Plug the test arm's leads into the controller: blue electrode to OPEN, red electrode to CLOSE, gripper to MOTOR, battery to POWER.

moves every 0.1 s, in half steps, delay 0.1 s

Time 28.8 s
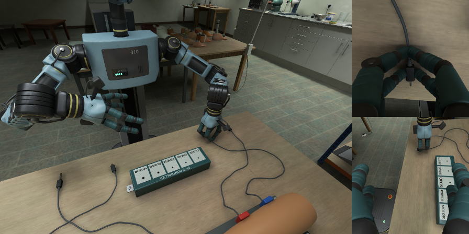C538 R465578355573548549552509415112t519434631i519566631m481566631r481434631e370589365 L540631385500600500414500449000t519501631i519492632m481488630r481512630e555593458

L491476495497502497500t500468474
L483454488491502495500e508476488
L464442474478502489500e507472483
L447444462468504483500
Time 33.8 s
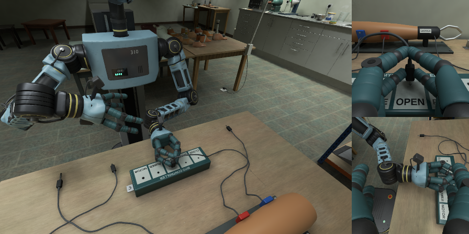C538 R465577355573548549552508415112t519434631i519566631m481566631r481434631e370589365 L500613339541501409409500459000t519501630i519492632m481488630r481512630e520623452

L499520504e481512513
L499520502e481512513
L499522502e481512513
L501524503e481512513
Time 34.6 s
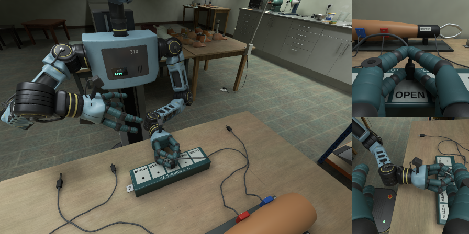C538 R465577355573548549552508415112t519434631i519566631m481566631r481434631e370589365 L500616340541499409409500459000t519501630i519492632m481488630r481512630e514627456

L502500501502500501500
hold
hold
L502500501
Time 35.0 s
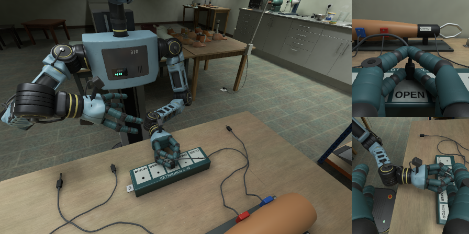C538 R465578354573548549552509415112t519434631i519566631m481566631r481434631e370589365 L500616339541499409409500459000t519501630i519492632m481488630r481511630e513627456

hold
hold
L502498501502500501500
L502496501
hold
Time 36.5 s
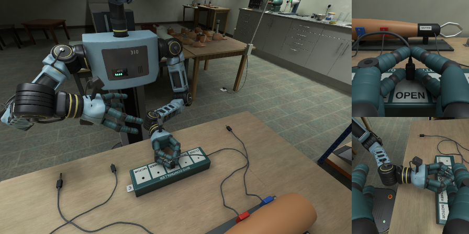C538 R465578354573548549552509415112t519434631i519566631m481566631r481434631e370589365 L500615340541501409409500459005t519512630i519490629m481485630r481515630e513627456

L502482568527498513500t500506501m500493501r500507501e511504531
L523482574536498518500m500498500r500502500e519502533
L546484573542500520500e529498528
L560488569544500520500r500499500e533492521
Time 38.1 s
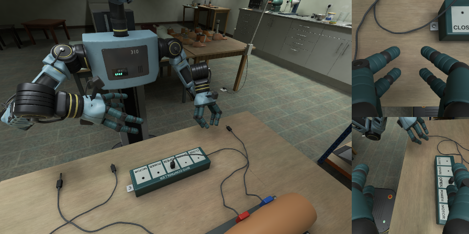C538 R465577355573548549552509415112t519434631i519566631m481566631r481434631e370589365 L540613387522583448408499460028t519522631i519478631m481477631r481522631e532621469

L603524592530502512500e580426597
L600524588530502512500e572416596
L586520578526502510500e559416584
L570516564522502509500e546422567
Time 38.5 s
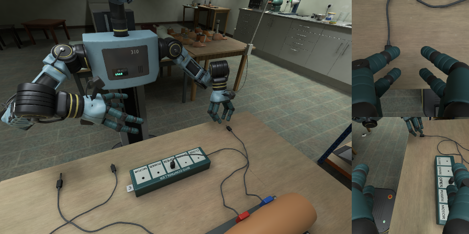C538 R465577355573548549552509415112t519434631i519566631m481566631r481434631e370589365 L557618402515592463408500462028t519522631i519478631m481477631r481522631e544611485

L544508541e529448541
hold
hold
hold
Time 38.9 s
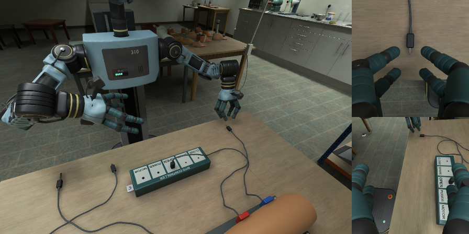C538 R465578355573548549552509415112t519434631i519566631m481566631r481434631e370589365 L564620409511595470407499462028t519522631i519478631m481477631r481522631e550601494

hold
hold
hold
L496500501
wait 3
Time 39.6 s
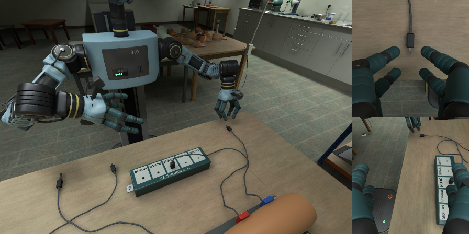C538 R465578355573548549552509415112t519434631i519566631m481566631r481434631e370589365 L564620409512595471407500462028t519522631i519478631m481477631r481522631e550601494

L499504489508502502500e516482484
L505510478515502507500e531464470
L512518468524500510500e540452448
L518524462528500511500e532466424
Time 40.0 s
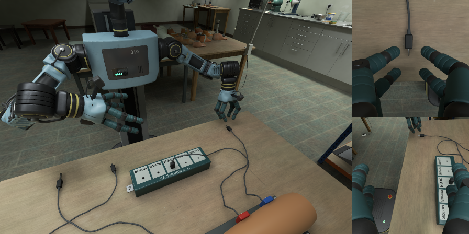C538 R465577355573548549552509415112t519434631i519566631m481566631r481434631e370589365 L564621408511596472407500463028t519522631i519478631m481477631r481522631e552598492

L520524458532500512500e523480407
L518526455532502512500e513490399
L514528456527502508500e506490414
L512530464517502505500e502490434
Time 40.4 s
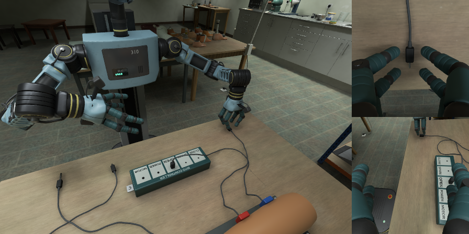C538 R465578355573548549552509415112t519434631i519566631m481566631r481434631e370589365 L567626401502600492407499463028t519522631i519478631m481477631r481522631e557594478

L507526477e499494462
L503520490502500501500e499498483
L501512498
hold
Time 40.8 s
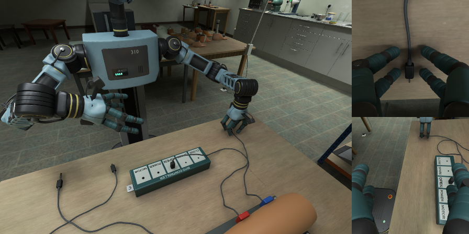C538 R465578355573548549552509415112t519434631i519566631m481566631r481434631e370589365 L569631396499600500407500464028t519522631i519478631m481477631r481522631e557593470

hold
hold
Lt500494499i500504500m500505500r500495500
Lt500494500
Li500504500m500505500
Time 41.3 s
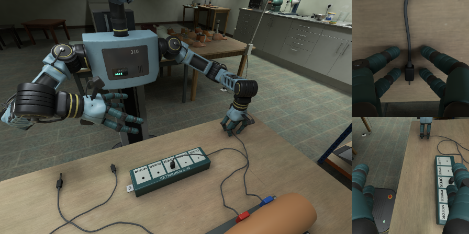C538 R465578355573548549552509415112t519434631i519566631m481566631r481434631e370589365 L569631396500600500407499464026t519521631i519478631m481478631r481521631e557593470

Lt500495500i500504500m500505500r500495500
Lt500494500i500504500m500505500r500495500
Li500504500m500505500
Lt500495500i500504500m500505500r500495500
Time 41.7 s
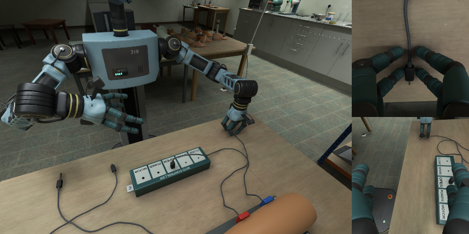C538 R465578355573548549552509415112t519434631i519566631m481566631r481434631e370589365 L569631396500600500407500464014t519514631i519483631m481484631r481515631e557593470

Lt500494500i500504500m500501500r500501500
L497500501i500504501r500501500
Lt500495500i500504501m500500499
Lt500494500i500505500r500499500
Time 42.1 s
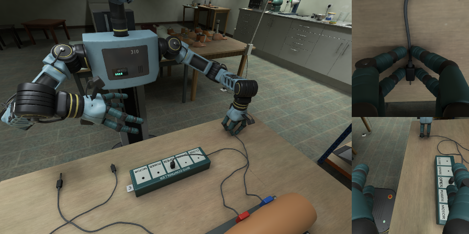C538 R465578355573548549552509415112t519434631i519566631m481566631r481434631e370589365 L569631396500600500407500464003t519507631i519488631m481485631r481515631e557593470

Lt500494500i500506500
Li500507499
Li500508499
Li500509498
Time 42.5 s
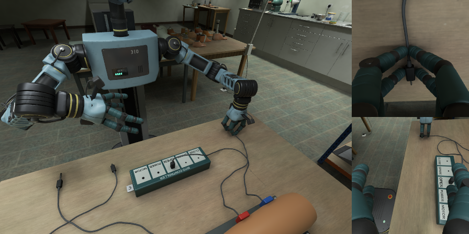C538 R465577355573548549552509415112t519434631i519566631m481566631r481434631e370589365 L569631396500600500407500464000t519504633i519489633m481485631r481515632e557592470

Li500510498
Lt500490495i500515493m500509497r500489496
Lt500477486i500533479m500529485r500470484
Lt499467474i500546460m500542469r500457467
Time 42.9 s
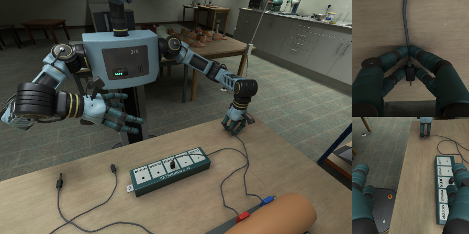C538 R465577355573548549552509415112t519434631i519566631m481566631r481434631e370589365 L569631396500600499407500464000t519504633i519490633m481485631r481514631e557592470

Lt500465471i500549453m500544463r500455461
Li500547454
Lt500468474
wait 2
L489478494496500499500
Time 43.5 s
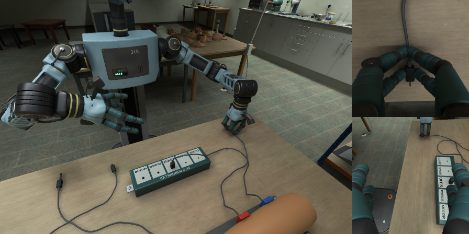C538 R465577355573548549552509415112t519434631i519566631m481566631r481434631e370589365 L569631396500600500407500464000t519500630i519491632m481487630r481511631e557593470

L479456487490500497500e509480497
L460442475478500491500e511478506
L441444462466500487500e508486515
L428450456459498485500
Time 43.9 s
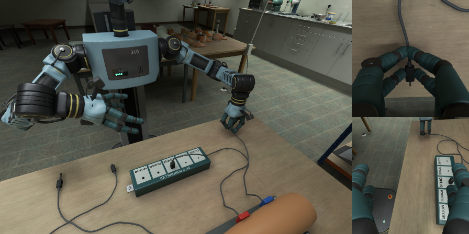C538 R465578355573548549552509415112t519434631i519566631m481566631r481434631e370589365 L565625393503600492407500464000t519500630i519491632m481487630r481511631e558590470

L423454450455498484500
L425456451455498484500
L427460452455498484500
L432470455455498482500
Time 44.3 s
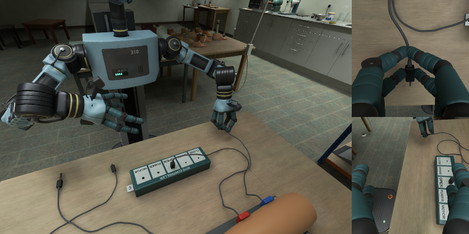C538 R465577355573548549552509415112t519434631i519566631m481566631r481434631e370589365 L553617384514594468407501462000t519500630i519491632m481487630r481511631e558591473

L435480460455498482500e486530504
L440486464454498481500
L442488465454500481500
L444490463454500481500
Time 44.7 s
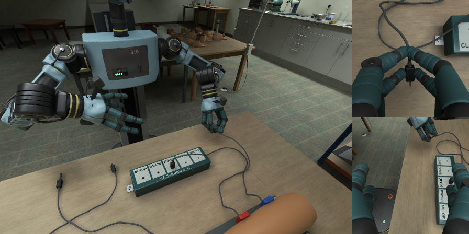C538 R465577355573548549552509415112t519434631i519566631m481566631r481434631e370589365 L543613376525580445408501461000t519500630i519491632m481487630r481511631e556595473

L443490463455500482500
L443490463455500484500
L442490465454500481500
L444490465454498481500
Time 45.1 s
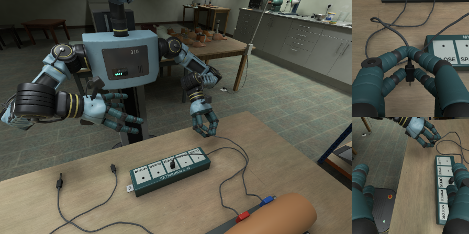C538 R465578355573548549552509415112t519434631i519566631m481566631r481434631e370589365 L534611369532560427408501460000t519500630i519491632m481487630r481511631e552601472

L444490463454498481500
L444492463454498481500e459546485
L448492460454500481500e449552488
L461496456454500479500e437560495
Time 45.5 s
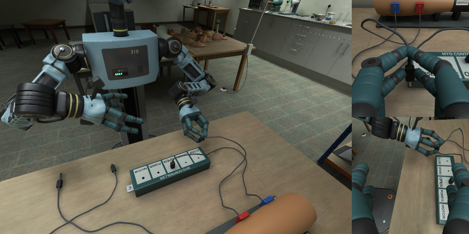C538 R465577355573548549552509415112t519434631i519566631m481566631r481434631e370589365 L525609362539534415409500459000t519500630i519491632m481487630r481511631e546610470

L480502450454500479500e426564502
L499508451460500481500e429556505
L511512457467500485500e440542504
L511510472480500490500e461526502
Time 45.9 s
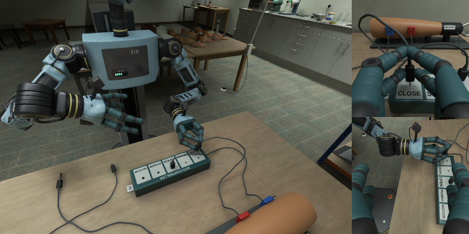C538 R465578355573548549552509415112t519434631i519566631m481566631r481434631e370589365 L521609353541508409409500459000t519500630i519491632m481487630r481511631e534620469

Le481512500
hold
hold
hold
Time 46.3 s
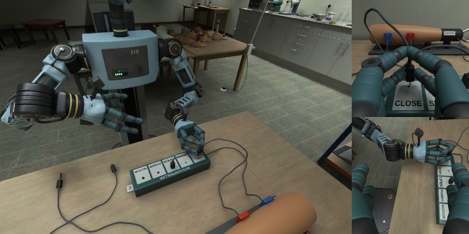C538 R465578355573548549552509415112t519434631i519566631m481566631r481434631e370589365 L523610350541501409409500459000t519500630i519491632m481487630r481511631e530623470

L501498503
hold
L503498503
L503498503
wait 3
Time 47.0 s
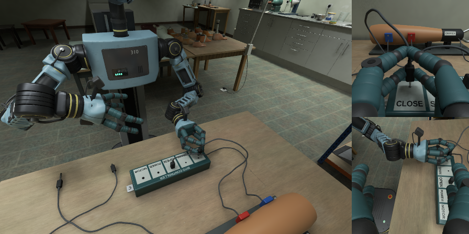C538 R465578355573548549552509415112t519434631i519566631m481566631r481434631e370589365 L523610350541501409409500459000t519500630i519491632m481487630r481511631e530623470

hold
L502500501e489506501
L502504501e484510505
L500508500e479512506
L499512502e479512508
L499512502e477512507
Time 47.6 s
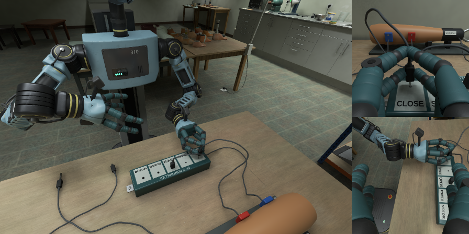C538 R465578355573548549552509415112t519434631i519566631m481566631r481434631e370589365 L523611350541501409409500459000t519500630i519491632m481487630r481511631e528624471

L499514502e477512507
L500516500e477512507
L500520500e477512507
L500524500e474512509
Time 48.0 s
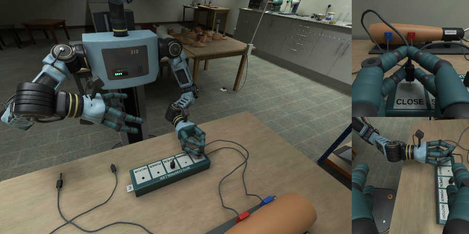C538 R465577355573548549552508415112t519434631i519566631m481566631r481434631e370589365 L523612350541500409409501459000t519500630i519491632m481487630r481511631e524626472

L502524501e474512509
L499518502e474510509
L499522502e474510509
L499524502e474510509
